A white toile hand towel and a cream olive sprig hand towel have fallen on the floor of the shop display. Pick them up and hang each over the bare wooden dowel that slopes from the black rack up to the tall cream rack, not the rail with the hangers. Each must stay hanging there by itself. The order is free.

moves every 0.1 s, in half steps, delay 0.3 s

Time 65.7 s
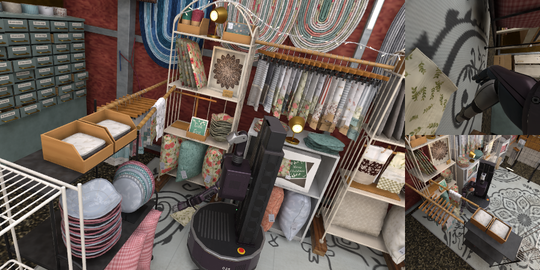C524 R506851646464579549419501441079t512493604i518584606m503585605r489586602l477583589e588772655

R523536521494496499500
R524536523494496499500
R524538523494496499500
R523538521493496497500
R522536519493496497500
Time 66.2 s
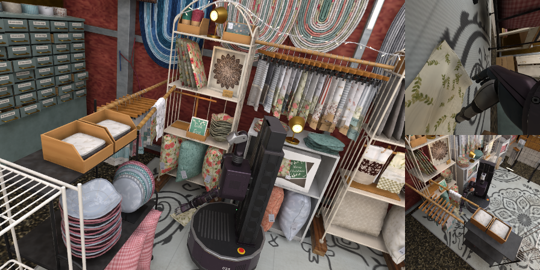C524 R511860652464582543422498438079t512493604i518584606m503585605r489586602l477583589e590775649

R519532519496496498500
R518526517497496499500
R510514508497498499500
R506510506t502505501i500498500m500496500r500496500l500495502
Rt504504500i501497500
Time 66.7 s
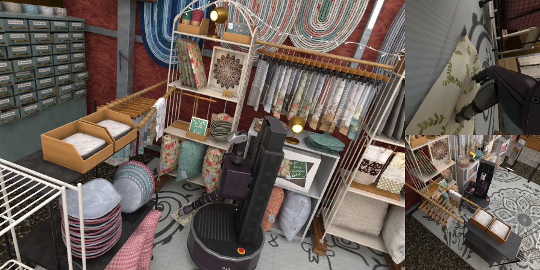C524 R518870657463585537425496434079t510494604i517585606m503585605r489586602l477583589e584778641

Ri502497500m500496500r500496500l500495502
Rt505505501i502500500m500495500r500496500l500495501
Rt505507501i502502500r500496500l500496500
Rt505508501m500495500r500496500l499497500
Rm500495500r500495500l499500499
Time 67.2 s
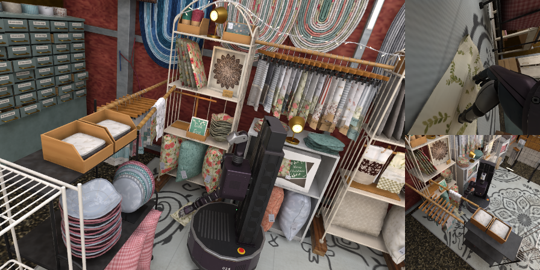C524 R518870657463586536425496434076t508495603i516586605m503580605r489581602l477573592e584778641

Rt505507501m500495500l499502498
Rt505502501i502500500m500495500r500495500
Rm500495500r500495500l500503498
Rm500495500r500495500l500506499
Rm500495500r500495500
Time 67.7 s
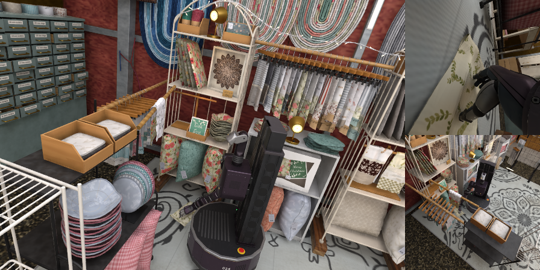C524 R519870657464586537424496435071t508497604i516589604m504572605r489574602l477569592e584778642

Rm500495500r500495500
Rm500495500r500495500
Rm500494500r500495500
Rm500495500r500495500
Rm500494500r500495500
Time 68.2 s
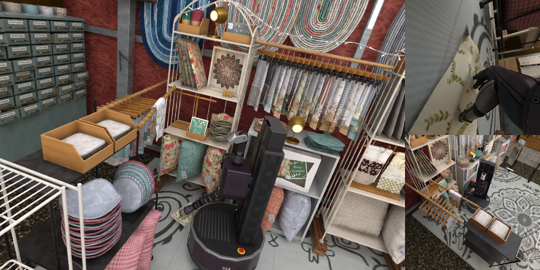C524 R519870657464586537424496435068t508496603i516588605m504565606r489566602l477575591e584778642

Rm500494500r500495500
Rm500494500r500495500
Rm500494500r500494500
Rm500494500r500494500
Rm500494500r500494500
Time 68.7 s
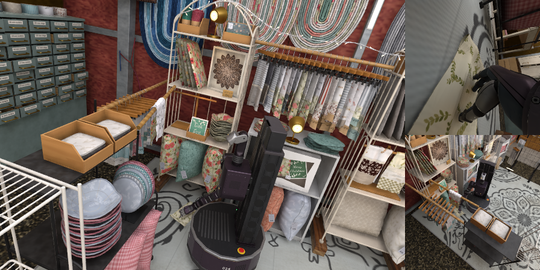C524 R519870657464586537424496435063t508496603i516588605m504555606r490558602l477575591e584778642

Rm500494500r500494500
Rm500494500r500494500
Rm500494499r500494500
Rm500494499r500494500
Rm500494500r500494500
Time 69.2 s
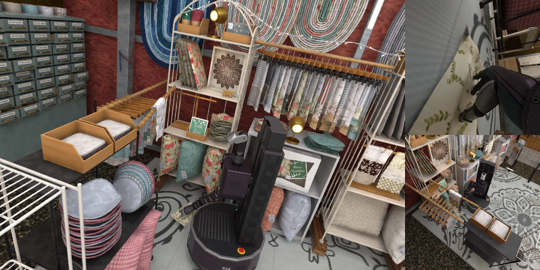C524 R519870657464586537424496435058t508496604i516588605m504546606r490549603l477575591e584778642

Rr500494499
Rt505520502i501491503m500497498r500514500l500498501
Rt506538497i501481504m501494495r500518500l500497501
Rt508552490i501472504m501491493
Rt509544487i501473502m500492495r500505499
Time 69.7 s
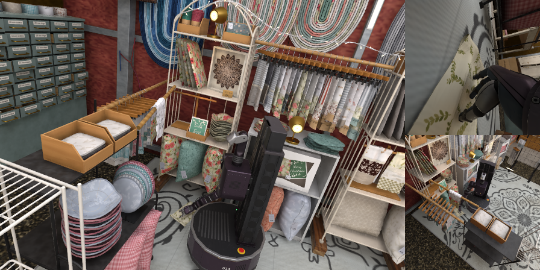C524 R519870657464586537424496435054t508497604i516588605m504538605r489543602l477575592e584778642

Rt507529485i502470496m501493497r500491500
Rt502517490i502475494r500489500
Rt501504497i502476493r500491500
Rt500503500i502476492m500499500r500491499
Rt501506498i502479493r500490500
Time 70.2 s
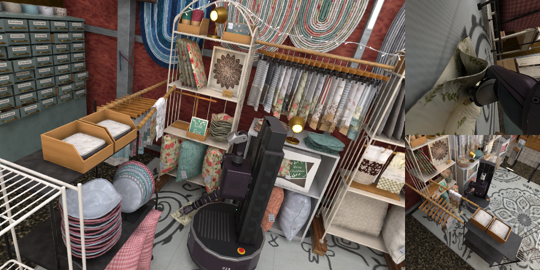C524 R517870657462586535425494434000t516550592i515566607m505528599r489551603l477572592e583778641

hold
Rt501506496i501483495
Rt500506496i501482495
hold
R507506503
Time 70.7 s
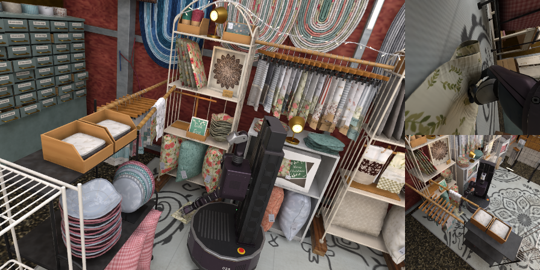C524 R518870657462586535425494434000t517551593i516559604m505528599r489539603l477572592e583778641

R507504503
R507502503
R503488498503500501500t500507495
R497470492505498504500
R488446481503498508500
R485428472499498513500
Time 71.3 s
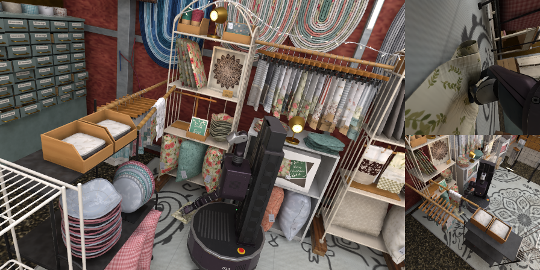C524 R518870657463586536425495434000t517551593i517558604m505528599r489538602l477572592e586778642

R476420458495498518500
R466420450491498520500
R459428443487498520500
R456432438484498520500
R455436436481498519500
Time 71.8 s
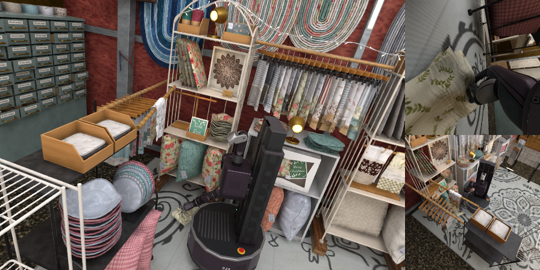C524 R514855651454582535427488433000t517551593i517558604m505527599r489538602l477572592e597774647

R453436437481498519500
R453438437482498521500
R452436436482498521500
R453438437483498518500
R454438439483498518500
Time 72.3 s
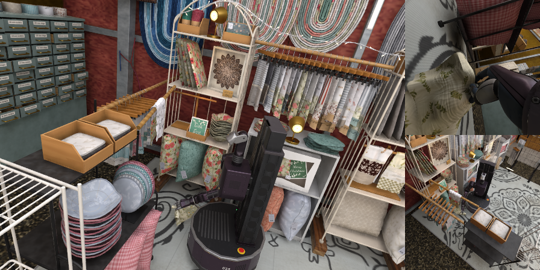C524 R502836634440577523432465436000t517551593i517558604m505527599r489538602l477572592e599774645

R459442443483498518500
R466452450486500516500
R475464464490500511500
R482476476493498507500
R490488488
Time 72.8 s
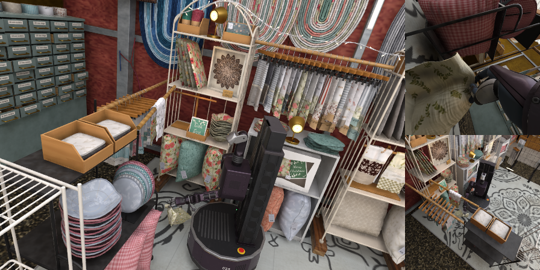C524 R488817616426566509442442443000t517551593i517558604m505527599r489538602l477572592e594778636

hold
hold
hold
hold
hold
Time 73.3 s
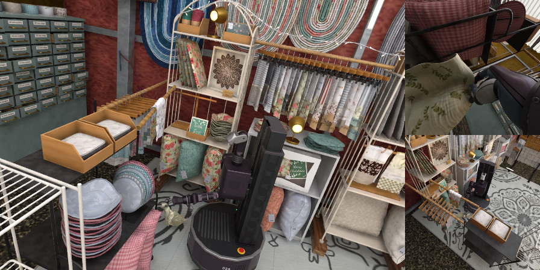C524 R484813611423563506445437445000t517551593i517558604m505527599r489538602l477572592e592779634

R501502502
hold
R500502500
hold
hold
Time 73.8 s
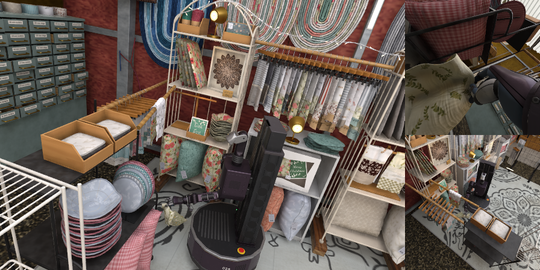C524 R485813612423563506445437445000t517551593i517558604m505527599r489538602l477572592e593779634

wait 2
R500496500e501498487
R500490500e501490487
R499482498e500482496
R500474500e500474500
R500466500e500466500
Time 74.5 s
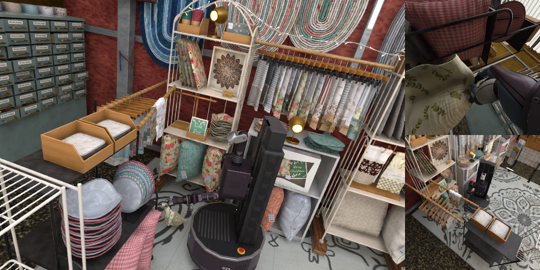C524 R485812612423563506445437445000t517551593i517558604m505527599r489538602l477572592e593778633

R500460500e500460500
R500452500e500458504
R500450500e500458512
R499454498e500458507
R499458498e500460500
